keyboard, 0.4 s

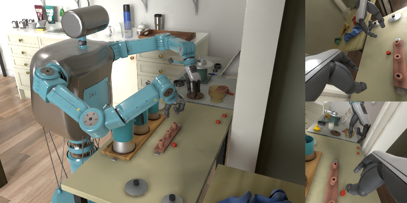R 75 569 1047, -18 95 26, 83 0 56, 22, tips 15 21 124, 16 73 125, 6 44 74. L 179 550 1207, 0 100 1, -35 -1 94, 22, tips 15 -21 125, 15 -72 125, 6 -44 74. Base. Camera 740, -1 44 90, 100 2 0

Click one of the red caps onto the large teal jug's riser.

R> d8 f78 w3 k9 q11 l8 L> d80 f9 w45 q12
